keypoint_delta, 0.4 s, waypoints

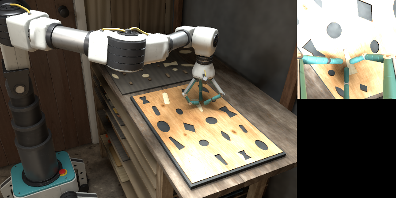R 209 705 995, 3 100 -2, -82 3 58, 21, tips 0 -18 165, 14 8 165, -14 8 165. Base. Camera 716, 0 56 83, 100 0 0

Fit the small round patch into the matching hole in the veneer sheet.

R464477645512499508488500495t500497502i504502502m496502502 B500500500
